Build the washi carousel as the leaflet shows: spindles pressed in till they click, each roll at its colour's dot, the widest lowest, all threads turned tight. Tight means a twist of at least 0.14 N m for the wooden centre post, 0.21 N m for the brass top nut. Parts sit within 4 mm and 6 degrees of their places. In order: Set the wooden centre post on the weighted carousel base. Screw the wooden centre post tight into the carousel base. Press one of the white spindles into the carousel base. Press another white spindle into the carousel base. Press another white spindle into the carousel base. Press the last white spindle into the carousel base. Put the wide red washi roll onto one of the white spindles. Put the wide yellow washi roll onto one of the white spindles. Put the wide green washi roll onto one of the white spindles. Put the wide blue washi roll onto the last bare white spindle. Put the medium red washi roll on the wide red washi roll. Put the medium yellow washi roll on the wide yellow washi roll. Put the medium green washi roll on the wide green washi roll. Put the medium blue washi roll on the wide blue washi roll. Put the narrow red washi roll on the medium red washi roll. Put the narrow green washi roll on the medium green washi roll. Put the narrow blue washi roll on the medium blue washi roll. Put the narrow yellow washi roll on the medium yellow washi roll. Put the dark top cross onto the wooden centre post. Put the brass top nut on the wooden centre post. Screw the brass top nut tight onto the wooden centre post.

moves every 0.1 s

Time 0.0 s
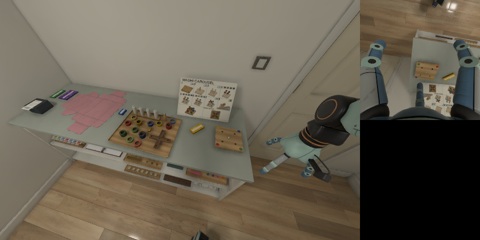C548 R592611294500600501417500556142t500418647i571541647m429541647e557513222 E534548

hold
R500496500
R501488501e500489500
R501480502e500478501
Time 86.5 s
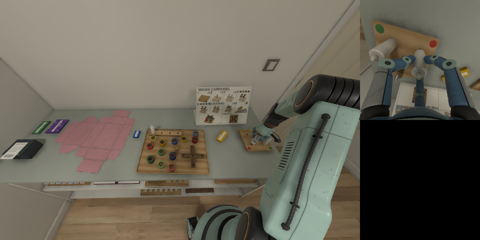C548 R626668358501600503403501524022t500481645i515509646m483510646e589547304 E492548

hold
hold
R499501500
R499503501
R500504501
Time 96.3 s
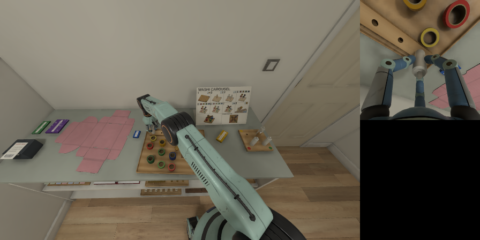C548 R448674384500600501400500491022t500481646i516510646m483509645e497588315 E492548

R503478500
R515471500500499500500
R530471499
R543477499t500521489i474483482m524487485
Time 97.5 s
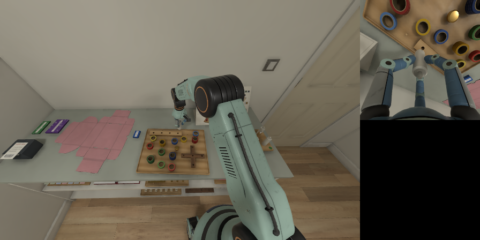C547 R501659383500600501401500486022t500481646i516510646m483510645e525550313 E492548

R553498499t500519490i476484483m523487486
R552498499500498499500i476484484
R553499499m522487486
R552499499500498499500t500520489i474483482m524487485
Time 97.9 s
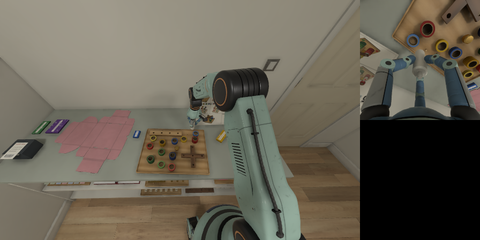C548 R524658382500600501401500483022t500481646i516510646m483510645e537545312 E492548

R553499499500498499500t500519490i476484483m523487486
R553498498500498499500m522488486
R552498499500498500500t500520489i474483482m524487485
R552499499500498500500t500519490i476484484m522488486
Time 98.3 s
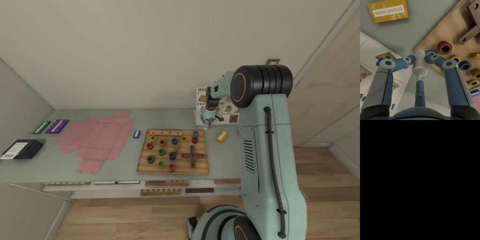C547 R548658382500600501402500480022t500481646i516509646m483510645e548543312 E492548

R553499499500498499500
R553499498500498499500
R552499499t500520489i474483482m524487485
R553499499500499499500t500519490i476483483m523487486
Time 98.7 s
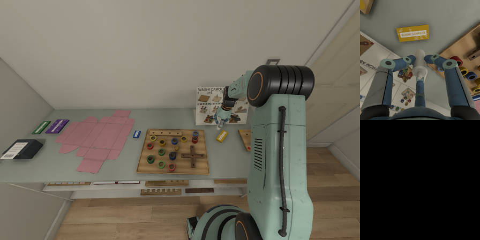C548 R571657381500600501403501477022t500481646i516509646m483510645e559543312 E492548

R553499499500498499500m522487486
R551498499t500520489i474483482m524487485
R553498499500499499500t500520490i475484483m522487486
R552499499500498500500t500519490
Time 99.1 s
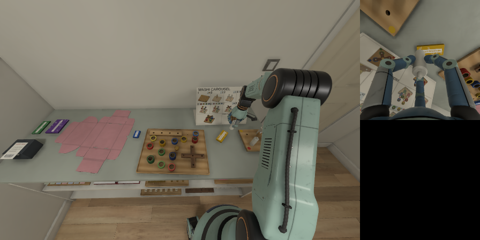C548 R594657381501600501403501475022t500481646i516509646m483510645e571546311 E492548

R553500499
R553503498500499499500i476484484m522488486
R551507499500499499500
R541515499t500521489i475483482m524487485
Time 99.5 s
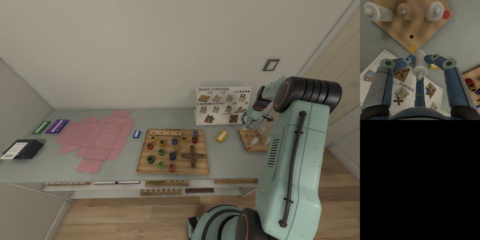C547 R617658380501600501404501473022t500481646i516509646m483510645e582553312 E492548

R531523499t500520490i476483483m522487486
R516523500t500522488i473482480m525486483
R504519500t500521489i474483482m524486485
R500511500t500519490i476484483m522488486
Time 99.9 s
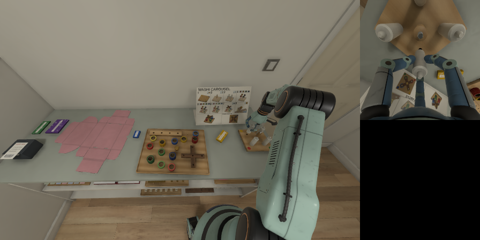C548 R626667380501600501404501472022t500481646i516509646m484510645e588561314 E492548

Ri476484484
hold
hold
R499501500
R499503499500499500500
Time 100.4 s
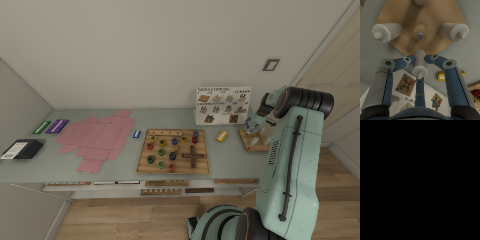C548 R626668380501600501404502472022t500481646i516509646m484510645e588561315 E492548

R500504499
R500505500
R500506500
R500506500
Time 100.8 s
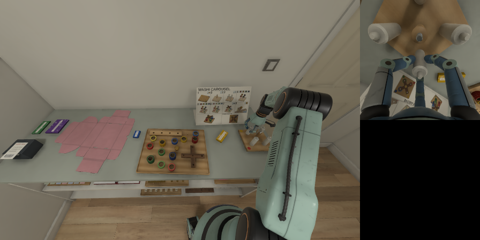C548 R626671380501600501404501472022t500481646i516509646m484510645e588562315 E492548

R500505500
R500505500
R500505500
R500506500
